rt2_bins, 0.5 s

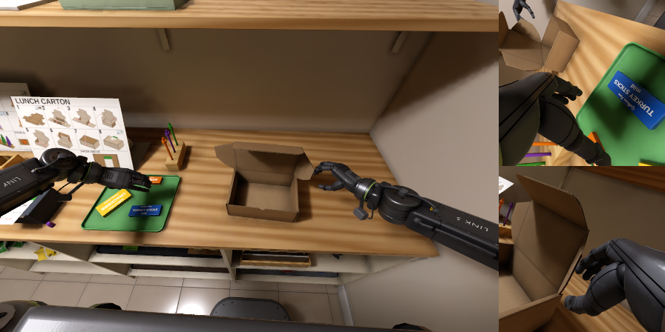R 478 -196 165, 34 51 -79, 76 35 55, 32, tips 12 17 104, 18 62 106, 3 62 106, -10 62 102, -23 64 92. L 454 421 100, 33 1 -95, 0 100 1, 81, tips 13 10 103, 18 -87 105, 4 -89 106, -11 -91 102, -23 -87 86. Base. Head 3 50. Camera 130 4 633, 64 3 -77, 5 -100 0

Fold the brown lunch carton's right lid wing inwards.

0 126 122 121 76 126 180 154 128 128 128 128 128 128 128 128 128 128 128 128 128 128 128 124 201 118 121 125 131 0 128 128 128 128 128 128 128 128 128 128 128 128 128 128 128 128 128 128 128 128
